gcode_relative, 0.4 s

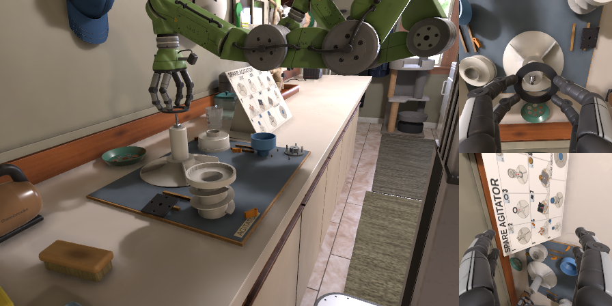R 488 -288 1225, 47 0 -88, -88 1 -47, 126, tips 18 -74 147, 18 74 147, -18 74 147, -18 -74 147. L 616 198 1130, -1 1 -100, 7 100 1, 57, tips 19 36 146, 18 -37 146, -18 -34 147, -18 36 146. Base. Camera 79 870 1299, 44 -82 -36, -89 -46 -3

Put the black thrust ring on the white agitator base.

T1 G91 G1 X0.2 Y0.4 Z0.0
T2 G91 G1 X0.8 Y-5.0 Z-10.5 A-0.2 B-0.1 C-0.6 S42.0
